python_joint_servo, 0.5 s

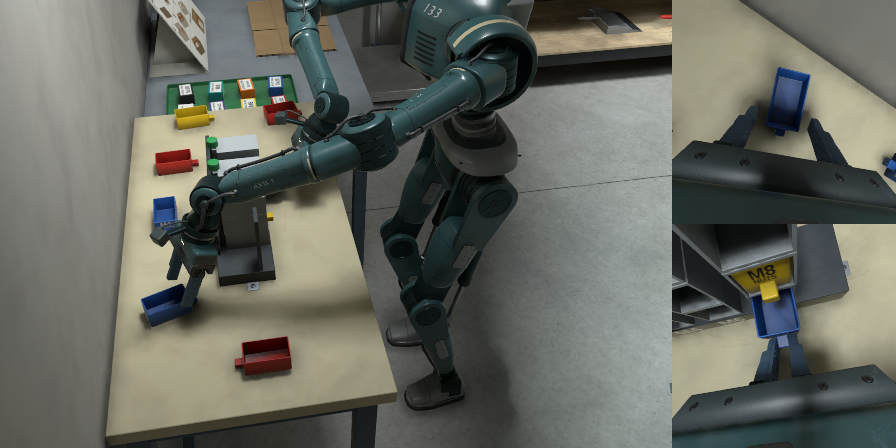R joints 84 -2 -110 94 -128 77 107, 438 83 929, 50 0 -87, 0 -100 0, 15. L joints 85 32 -112 43 89 -49 -143, 684 386 934, 39 15 -91, 34 -94 -2, 71. Torso joints 478. Base. Camera 545 1293 1875, -13 -73 -67, -98 18 0
right.servo_j([1.462, -0.036, -1.928, 1.639, -2.242, 1.344, 1.873])
right.gripper.move(0.015)
left.servo_j([1.479, 0.564, -1.958, 0.753, 1.559, -0.860, -2.498])
left.gripper.move(0.071)
torso.move(0.478)
base.move(0.000, 0.000, 0.000)

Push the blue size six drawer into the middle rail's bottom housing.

right.servo_j([1.464, -0.037, -1.913, 1.481, -2.202, 1.259, 1.732])
right.gripper.move(0.007)
left.servo_j([1.402, 0.518, -1.936, 0.668, 1.560, -0.814, -2.523])
